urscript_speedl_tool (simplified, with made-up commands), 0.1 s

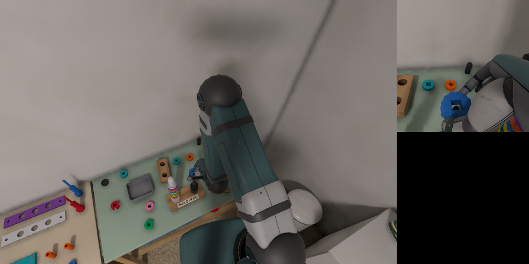R -19 825 420, -46 88 8, 18 0 98, 26, tips 16 18 124, 15 73 125, 6 45 63. Base. Camera 1047, 0 78 63, 100 0 0

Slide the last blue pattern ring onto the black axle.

speedl(in_tool([-0.058, 0.002, 0.101, 0.00, 0.00, 0.00]), a=5)
rq_move(226)
set_thumb([0.000, 0.000, 0.000])
set_index([0.000, 0.000, 0.000])
set_middle([0.000, 0.000, 0.000])
set_base([0.000, 0.000, 0.00])
